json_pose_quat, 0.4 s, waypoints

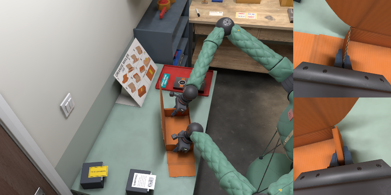R 813 -157 34, 51 0 -86, 2 -100 1, 13. L 809 106 18, 50 -1 -86, -1 -100 0, 3. Base. Camera 816 922 1320, 10 -69 -72, -99 -4 -10
{"right": {"position": [0.813, -0.157, 0.034], "rotation": [0.003, 0.965, 0.009, 0.262], "gripper": 0.013}, "left": {"position": [0.809, 0.106, 0.018], "rotation": [0.002, 0.965, -0.004, 0.262], "gripper": 0.003}, "base": [0.000, 0.000, 0.000]}

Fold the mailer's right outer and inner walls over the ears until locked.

{"right": {"position": [0.813, -0.157, 0.007], "rotation": [-0.001, 0.966, 0.007, 0.260], "gripper": 0.010}, "left": {"position": [0.809, 0.106, 0.014], "rotation": [0.002, 0.965, -0.005, 0.262], "gripper": 0.000}}
